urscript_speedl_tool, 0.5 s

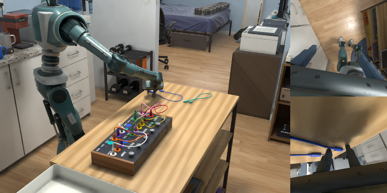R 48 803 1892, -13 70 70, -98 -1 -17, 36. L -397 354 2256, 0 100 0, 52 0 -86, 110. Base. Camera 1621, 0 41 91, 100 -1 0

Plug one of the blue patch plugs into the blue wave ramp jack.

speedl(in_tool([0.001, 0.001, 0.003, 0.00, 0.00, 0.00]), a=5) # right
rq_move(255) # right
speedl(in_tool([0.000, 0.000, 0.000, 0.00, 0.00, 0.00]), a=5) # left
rq_move(0) # left
set_base([0.000, 0.000, 0.000])
